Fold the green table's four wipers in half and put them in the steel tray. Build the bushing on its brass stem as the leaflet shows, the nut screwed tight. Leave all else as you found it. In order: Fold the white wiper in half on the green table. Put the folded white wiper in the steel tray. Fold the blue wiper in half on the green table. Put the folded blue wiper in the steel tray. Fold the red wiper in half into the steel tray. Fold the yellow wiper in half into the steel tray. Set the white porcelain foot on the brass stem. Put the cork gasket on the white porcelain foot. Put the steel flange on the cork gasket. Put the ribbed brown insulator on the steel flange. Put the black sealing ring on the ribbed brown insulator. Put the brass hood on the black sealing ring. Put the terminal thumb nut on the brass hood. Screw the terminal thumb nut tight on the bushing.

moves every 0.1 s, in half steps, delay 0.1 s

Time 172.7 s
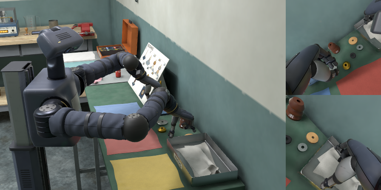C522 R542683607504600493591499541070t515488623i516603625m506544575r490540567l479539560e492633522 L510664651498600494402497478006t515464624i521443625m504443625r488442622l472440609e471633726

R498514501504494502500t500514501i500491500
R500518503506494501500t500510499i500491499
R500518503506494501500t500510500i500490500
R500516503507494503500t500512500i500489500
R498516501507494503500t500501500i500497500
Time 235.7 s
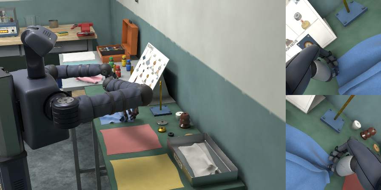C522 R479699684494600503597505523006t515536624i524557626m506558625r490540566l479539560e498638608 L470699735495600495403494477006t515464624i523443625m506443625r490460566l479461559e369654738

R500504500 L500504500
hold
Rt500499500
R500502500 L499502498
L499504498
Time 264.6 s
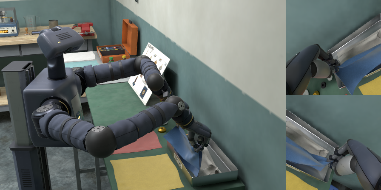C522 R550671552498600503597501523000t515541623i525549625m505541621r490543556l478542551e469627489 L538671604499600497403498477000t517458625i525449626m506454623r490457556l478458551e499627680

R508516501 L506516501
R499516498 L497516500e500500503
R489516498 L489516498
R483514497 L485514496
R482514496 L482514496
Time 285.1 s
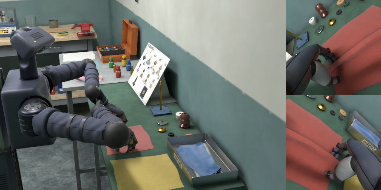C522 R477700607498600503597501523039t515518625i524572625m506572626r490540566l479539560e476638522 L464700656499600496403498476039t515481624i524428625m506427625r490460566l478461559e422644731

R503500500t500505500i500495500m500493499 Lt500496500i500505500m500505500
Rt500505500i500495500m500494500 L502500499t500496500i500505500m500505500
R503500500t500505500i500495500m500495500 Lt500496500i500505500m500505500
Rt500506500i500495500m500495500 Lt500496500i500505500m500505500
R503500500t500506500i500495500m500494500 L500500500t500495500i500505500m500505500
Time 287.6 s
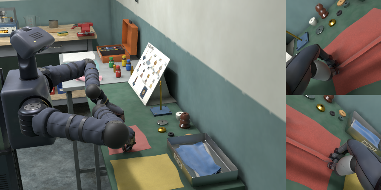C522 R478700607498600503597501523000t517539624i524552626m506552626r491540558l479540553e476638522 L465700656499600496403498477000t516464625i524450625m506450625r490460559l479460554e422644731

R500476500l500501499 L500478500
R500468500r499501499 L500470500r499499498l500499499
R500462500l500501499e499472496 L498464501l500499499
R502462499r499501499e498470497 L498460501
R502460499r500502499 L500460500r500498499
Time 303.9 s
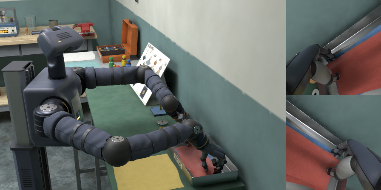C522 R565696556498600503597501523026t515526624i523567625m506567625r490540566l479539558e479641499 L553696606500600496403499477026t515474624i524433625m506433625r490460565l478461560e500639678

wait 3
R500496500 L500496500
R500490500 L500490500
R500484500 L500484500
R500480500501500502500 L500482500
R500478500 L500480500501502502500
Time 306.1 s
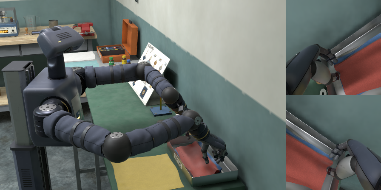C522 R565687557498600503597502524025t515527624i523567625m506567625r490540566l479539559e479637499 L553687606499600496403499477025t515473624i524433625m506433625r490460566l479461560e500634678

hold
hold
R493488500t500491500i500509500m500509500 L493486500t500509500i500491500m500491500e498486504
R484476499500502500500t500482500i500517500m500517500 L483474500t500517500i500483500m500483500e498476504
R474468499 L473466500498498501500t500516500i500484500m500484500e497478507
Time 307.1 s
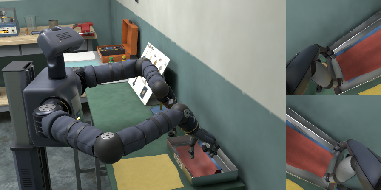C522 R553679555497600503597503523060t515509624i523584625m506584625r490540566l479539559e473634493 L541679605498600495403497476060t515491624i524416625m506416625r490460566l479461560e499630680

R437498481501496504500 L432498480500496503500
R436498479e457494464 L429498477501496504500e503494480
R438498478498496504500 L433498474501496504500e504490478
R443500479498496504500 L438498475500496503500
R454500481500496503500 L449500480
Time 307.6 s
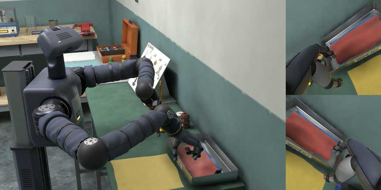C522 R536679550494600502596505526060t515509624i523584625m506584625r490540566l479539559e462634484 L523679599495600495404494472060t515491624i524416625m506416625r490460566l479461560e500628676

R466500487500496503500 L462500485500498503500e500486480
R482500496 L480500492e499484488
R494500499 Le499492496
hold
hold
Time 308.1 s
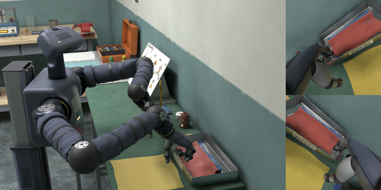C522 R530679547493600501596507528060t515509624i523584625m506584625r490540566l479539559e457634480 L516679596494600495405493471060t515491624i524416625m506416625r490460566l479461560e500626672

B496500496
B483500486
B469501475
L488494497 B463501471
R486492498 B469501477
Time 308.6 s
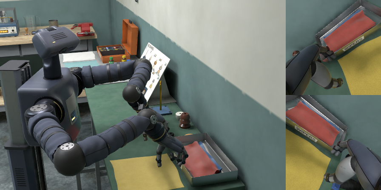C522 R519680541492600502597508523060t515509624i523584625m506584625r490540566l479539559e444634478 L507679590493600495403492477060t515491624i524416625m506416625r490460566l479461560e496626668

B483500488
R513506505 L513508505
hold
hold
hold
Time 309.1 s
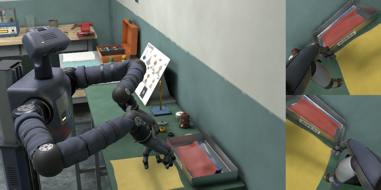C522 R511679538492600502598507520060t515509624i523584625m506584625r490540566l479539559e431634477 L501679588493600495402492479060t515491624i524416625m506416625r490460566l479461560e490626665

L492494499
R500500500
hold
hold
hold
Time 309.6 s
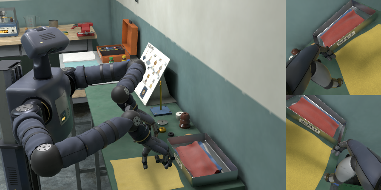C522 R510679537493600502598507519060t515509624i523584625m506584625r490540566l479539559e430634477 L500679587494600495402493480060t515491624i524416625m506416625r490460566l479461560e490626664

R494504499 L494504499
R492512499 L492512499
R486520498 L486520498
R482524496 L482526496
R478528493 L477530495
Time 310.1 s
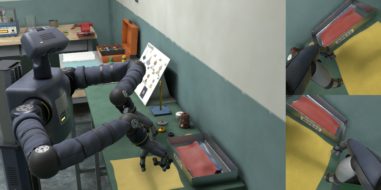C522 R508682537493600502598507519060t515509624i523584625m506584625r490540566l479539559e429635476 L497682587494600495402493480060t515491624i524416625m506416625r490460566l479461560e491628663

R475530493 L477532495
R477530495 L478530496
R480528497 L479526495
R485522496 L483520497
R488516497 L489516498
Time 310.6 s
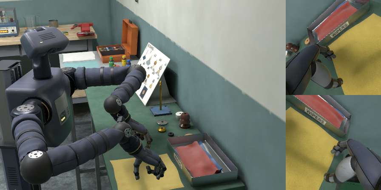C522 R502690535493600502598507519060t515509624i523584625m506584625r490540566l479539559e423638474 L491689585494600495402493480060t515491624i524416625m506416625r490460566l479461560e491632660

L494508499
hold
hold
R500504500 L500504500
R500508500 L502508499
R503514500 L503512500
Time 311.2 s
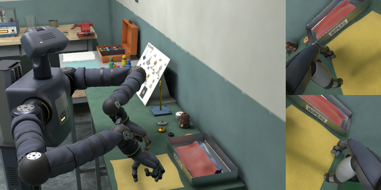C522 R501691535493600502598507520060t515509624i523584625m506584625r490540566l479539559e422639473 L490691585494600495402493480060t515491624i524416625m506416625r490460566l479461560e491634659

R503516500 L503516500
R503520500500498500500 L503520500
R503520500 L503522500500502500500
R502520499 L504520499e500502500
R502518499 L504518499
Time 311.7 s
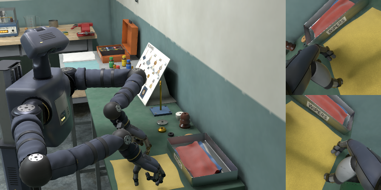C522 R501696535493600502598507520060t515509624i523584625m506584625r490540566l479539559e423640473 L491696585494600495402493480060t515491624i524416625m506416625r490460566l479461560e491637659

R503514500 L502514499
R503510500 L500510500
hold
hold
hold
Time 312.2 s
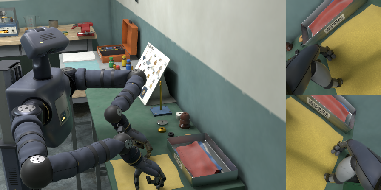C522 R502699535493600502598507520060t515509624i523584625m506584625r490540566l479539559e423642474 L492699585494600495402493481060t515491624i524416625m506416625r490460566l479461560e491637659

hold
R500502500 L500504500
L500506500
R500502500 L500506500
R498502501 L498508501
L498506501500500500500m500499500
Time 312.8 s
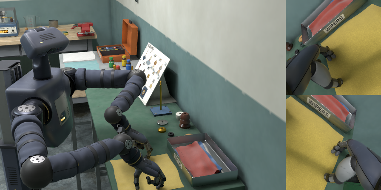C522 R502700535493600502598507520060t515509624i523584625m506584625r490540566l479539559e423642474 L492700585494600495402493480060t515491624i524416625m506416625r490460566l479461560e491638659

R500502500
R502504499 Lm500499501
L500506500
R500502500 Lm500498501
hold
R500504500m500501501
Lm501498502
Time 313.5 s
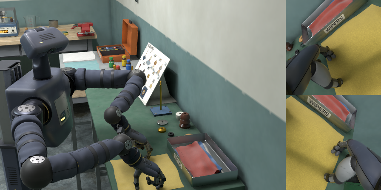C522 R502700535493600502598506520060t515509624i523584625m506584625r490540566l479539559e423642474 L492700585495600495402494480060t515491624i524416625m506416625r490460566l479461560e491638659

hold
Lm501497502
R500504500 L497506500
R497504500 L494506499m500497501
R493504497 L492506499m500497501
R489504495m500501501 L490506497
R485504496 L485506496
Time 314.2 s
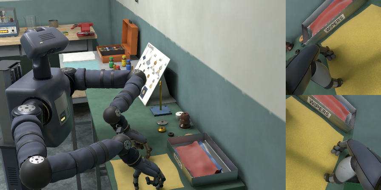C522 R501700535494600502598506520061t515509624i523584625m506586625r490540566l479539559e422642473 L491700585495600495402495480061t515491624i524416625m507414626r490460566l479461560e491638658

R482506496m499497500 L482506496m500501500
R482506496 L482506496m500504500
R482506496m499492500 L481506494m500508500
R481504494m500492500 L479504495m500510500
R481504494m500491500 L477504495m500511500
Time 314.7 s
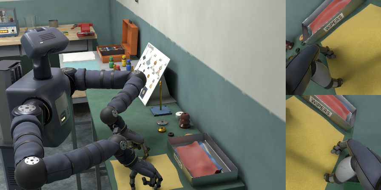C522 R498700534494600502598506520063t515509624i523584625m506590626r490540566l479539559e419642472 L488700584496600495402495480065t515491624i524416625m507408626r490460566l479461560e491638656

R482504496m500491499 L479504495m499511499
R482504496 L482504496m499510499
R485504496m500494499 L486504498
R490502497 L489504498
R493502497m500497500 L492504499
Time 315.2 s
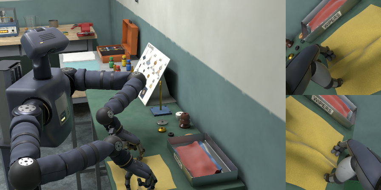C522 R494700533493600502598506520059t515509624i523584625m506582625r490540566l479539559e415642471 L484700583495600495402494480059t515491624i524416625m506418625r490460566l479461560e491639654

Rm500498500 Lm500503500
Rm500499500
Rm500500501 Lm500502500
hold
Rm500500501 Lm500501500
Rm500501500
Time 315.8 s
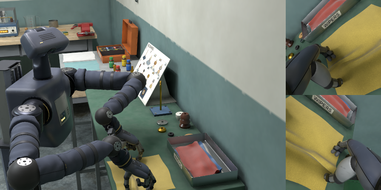C522 R493700533493600502598506520059t515509624i523584625m506582625r490540566l479539559e414642471 L483700583495600495402494480060t515491624i524416625m506417625r490460566l479461560e491639654

Rm500501500 L499504498500500500500
R498504501502500499500 L497502500500500497500m500501501
R498502501503500493500m500502501 L497502500501500494500
R497502500503500493500 L497502500501500494500m500500501
R500500500501500494500m500502501 L497502500501500494500
Rm500502500
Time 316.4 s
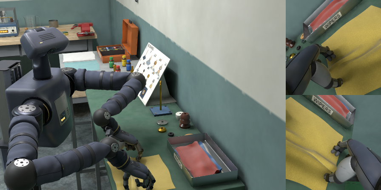C522 R492700533497600503598502520060t515509624i523584625m506583626r490540566l479539559e413642470 L483700583499600496402499480060t515491624i524416625m506417626r490460566l479461560e491639652

R501500502502500499500m500502500
R500500500m500502500 Lm500500499
Rm500502500
Lm500499500
Lm500499500
Rt500505500i500495500m500495500 Lt500495500i500505500m500505500
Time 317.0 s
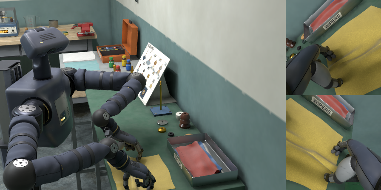C522 R493700533498600504598501520061t515509624i523584625m506585625r490540566l479539559e412642470 L483700583500600496402499481060t515491624i524416625m506416625r490460566l479461560e491639652

R503500500 L502500499
Rt500505500i500495500m500495500 Lt500495500i500505500
Rt500504500i500495500m500495500 Lt500496500i500505500m500505500
Rt500504500i500495500m500495500 Lt500496500i500505500m500505500
Rt500504500i500495500m500495500 Lt500496500i500505500
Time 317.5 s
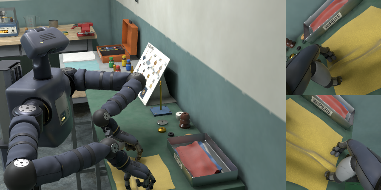C522 R493700533498600504598501520049t515515624i523577625m506579626r490540566l479539559e412642470 L483700583500600496402499480048t515485624i524423625m506422625r490460566l479461560e491639652

Rt500504500i500495500m500495500 Lt500496500i500505500m500505500
Rt500504500i500495500m500495500 Lt500496500i500505500m500505500
Rt500504500i500495500m500495500 Lt500496500i500505500m500505500
Rt500504500i500495500m500495500 Lt500496500i500505500m500505500
Rt500504500i500495500m500495500 Lt500496500i500505500m500505500
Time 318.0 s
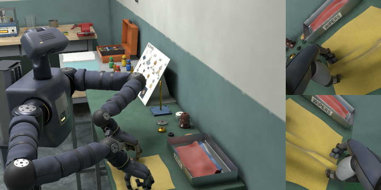C522 R493700533498600504598501520035t515521624i523569625m506572626r490540566l479539559e412642470 L483700583500600496402499480035t515480624i524430625m506429625r490460566l479461560e491639652

Rt500504500i500495500m500494500 Lt500496500i500505500m500505500
Rt500504500i500495500m500494500 Lt500495500i500505500m500505500
Rt500504500i500495500m500494500 Lt500495500i500505500m500505500
Rt500504500i500495500m500494500 Lt500495500i500505500m500505500
Rt500505500i500495500m500494500 Lt500495500i500506500m500505500
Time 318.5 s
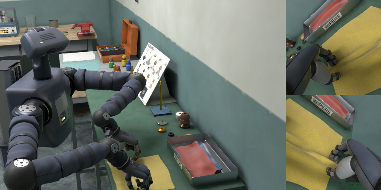C522 R493700533498600504598501520022t515526624i523562626m506563626r490540566l479539559e412642470 L483700583500600496402499480021t515473625i524438626m506436625r490460566l479461560e491639652

Rt500505500i500495500m500494500 Lt500495500i500506500m500505500
Rt500505500i500495500m500494500 Lt500495500i500506500m500505500
Rt500505500i500494500m500494499 Lt500495500i500506500m500506500
Rt500505500i500494500m500494499 Lt500495500i500506500m500506500
Rt500505500i500494500m500494500 Lt500495500i500507499m500506499
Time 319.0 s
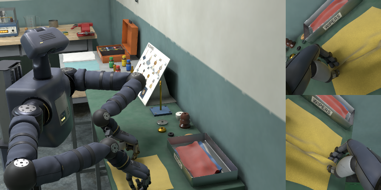C522 R493700533498600504598501520007t515533625i524554626m506555626r490540566l479539559e412642470 L483700583500600496402499480007t515466625i524446626m506443626r490460566l479461560e491639652

Rt499506500i500494499m500495500 Lt499495500i500507498m500506499
Rt499507499i500495498m500494499 Lt499493499m500506499
Rt500508499m500494499 Lt500495499m500506499
Rt501517494i497492497m499491495r500500499 Lt500497499m500507499
Rt503533485i494485493m498484490r500500497l500500498 Lt501481494i497506498m499508496r500500499l500500499
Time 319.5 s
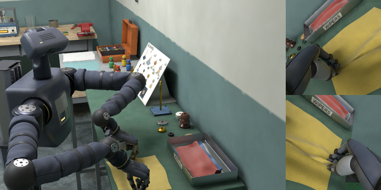C522 R493700533498600504598501520001t515534626i525549625m507552627r490540566l479539559e412642470 L483700583500600496402499480001t515465626i525451625m507448627r490460566l479461560e491639652

Rt506546473i492478488m497477484l501500497 L500502500t504465485i494514494m498515491r500500497l501500497
Ri492478488r500500497 Lt507453473i492521489m497521485
Ri491481489r500500497l501501497 Lt507454472i492522488m497521485r500500497
R502504499i492479489r500500497 Lt507456473i491521489r500500497l501500497
Rr500500497l500500498 L500506503m498520487
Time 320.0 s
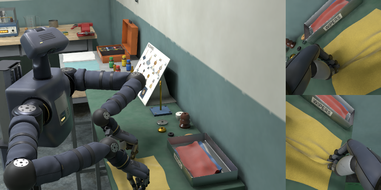C522 R493700533498600504598501520000t515536625i524548625m506551626r490540562l479540556e412642470 L483699582501600496402500480000t514459624i524452625m506450625r490460563l479461557e491639652

R503504500r500500497l500500498 Lt507458474i492521489r500500497
Rl500500498 Lt507457474m497521487r500500497l500500498
R503504498r500501497l500501498 Lm497521486l500500498
R503504498l500501498 L501506504r500499497
R504504499 Lm497522486l500499498
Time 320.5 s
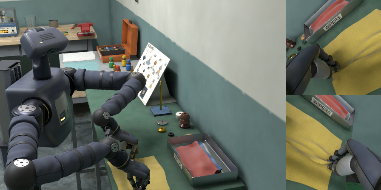C522 R493700533498600504598501520000t515536625i524547625m506550626r490541558l479540552e413642470 L483699582501600496402500480000t515458624i524454624m506450625r490460558l479461553e491639652

Rr499501499l500501499 L502506503
R506504498 Lr499499499
Rr499502499 Ll500499499
R506504498 L503506505r499498499
Ll500499500
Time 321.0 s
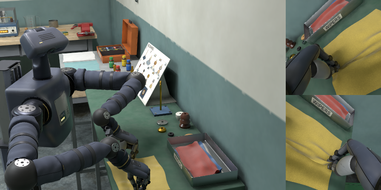C522 R494700533498600504598501520000t515536625i524547625m506550626r490542556l478541551e413642470 L483699582500600496402500480000t515458624i524454624m506450626r490459556l478459551e491639652

R506506498 Ll500499500
hold
R506506498 L503506505
R506506498
R506506498 L505506504
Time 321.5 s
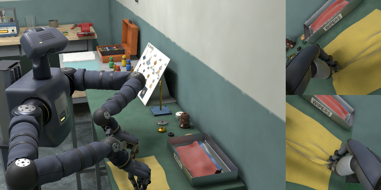C522 R494700534498600504598501520000t515536625i524547625m506551626r490543556l478541551e414642471 L484699583500600496402499480000t515458624i524454624m506450626r490457556l478458551e491639652

hold
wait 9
R503502498 L503502505
R503498498 L503500505
R504496499 L503496505
R503492498 L502492503
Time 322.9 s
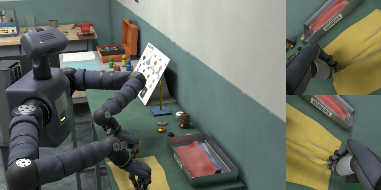C522 R495699534498600504598501520000t515536625i524547625m506551626r490543556l478541551e414642471 L484699583500600496402499480000t515458624i524454624m506450626r490457556l478458551e491639653

R502490499 L501492504
R500490497 L500492503
hold
hold
hold
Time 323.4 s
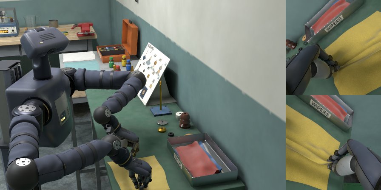C522 R495698533498600504598501520000t515536625i524547625m506551626r490543556l478541551e414642471 L484697583500600496402499480000t515456624i524455624m506450626r490457556l478458551e491638653

R500492500 L501494502e500480500
R500484500 L501486502e499470498
R500476500 L501478502e497460495
R500472500 L498474501501498502500e498468501
R503466500499498498500 L500466500e497472500
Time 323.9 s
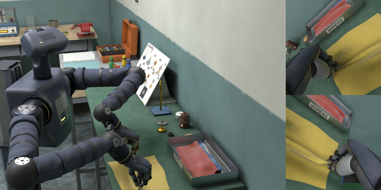C522 R495694533498600504598501520000t515536625i524547625m506551626r490543556l478541551e414641471 L484694583500600496402499480000t515456624i524455624m506450626r490457556l478458551e491632652

R501464502 L501464502e496464501
R501460502 L501462502e493450500
R500462500 L501462502e493456505
R503462500 L501462502
R503462500 L503462500
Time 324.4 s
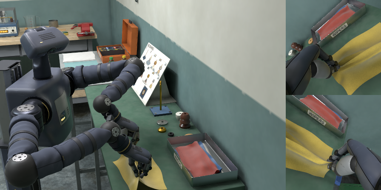C522 R495684534499600503598501521000t515536625i524547625m506551626r490543556l478541551e414638471 L485684583500600496402499479000t515456624i524455624m506450626r490457556l478458551e489622653

R504462502 L506462501e492462506
R503462500 L504462502e486448505
R504460499 L504462502e487456507
R506462501 L504462502
R510464503 L510462503
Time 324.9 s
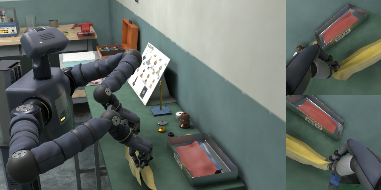C522 R496673534499600504598501521000t515536625i524547625m506551626r490543556l478541551e415635471 L486674583500600496402499479000t515456624i524455624m506450626r490457556l478458551e487612655

R511466505 L512464506
R512464506 L513464505
R513464505 L513466505
R516468506 L515468507
R516472506 L515472507e489472513
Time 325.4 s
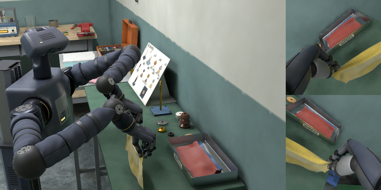C522 R500664535499600503598501521000t515536625i524547625m506551626r490543556l478541551e420633472 L489664584499600496402499479000t515456624i524455624m506450626r490457556l478458551e486608658

R512478506 L512480506e486468508
R507484503 L508484504e487472507
L504492502
R503498500
hold
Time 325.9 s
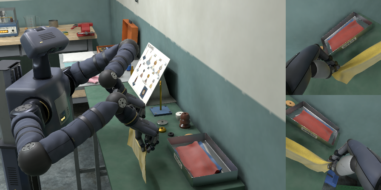C522 R502660536499600503598501521000t515536625i524547625m506551626r490543556l478541551e423631474 L491660585499600496402499479000t515456624i524455624m506450626r490457556l478458551e483602660

R500500500
hold
hold
hold
hold
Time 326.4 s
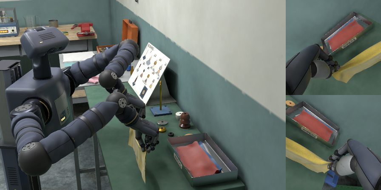C522 R502660536499600503598501521000t515536625i524547625m506551626r490543556l478541551e423631474 L491660585499600496402499479000t515456624i524455624m506450626r490457556l478458551e483602660

hold
hold
hold
hold
hold
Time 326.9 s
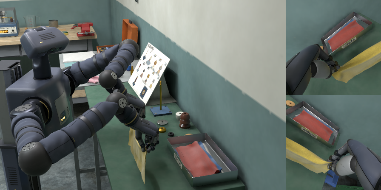C522 R502660536499600503598501521000t515536625i524547625m506551626r490543556l478541551e423631474 L491660585499600496402499479000t515456624i524455624m506450626r490457556l478458551e483602660

hold
hold
hold
hold
hold
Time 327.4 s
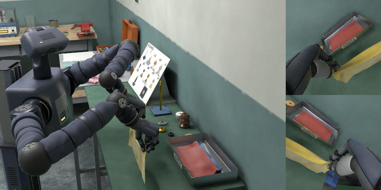C522 R502660536499600503598501521000t515536625i524547625m506551626r490543556l478541551e423631474 L491660585499600496402499479000t515456624i524455624m506450626r490457556l478458551e483602660

hold
hold
hold
hold
hold
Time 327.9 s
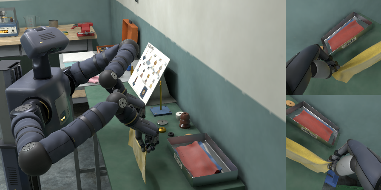C522 R502660536499600503598501521000t515536625i524547625m506551626r490543556l478541551e423631474 L491660585499600496402499479000t515456624i524455624m506450626r490457556l478458551e483602660

hold
hold
hold
hold
R507496503 L507496503
R516494506 L515492507500498500500
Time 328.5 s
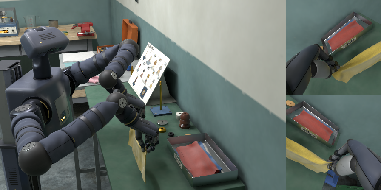C522 R502660536499600503598501521000t515536625i524547625m506551626r490543556l478541551e423631474 L491660585499600496402499479000t515456624i524455624m506450626r490457556l478458551e483602660

R527490510 L525490511
R535488512e530486515 L535488514
R542488514 L542488517
R544488517 L542486517
R546488516 L544488517
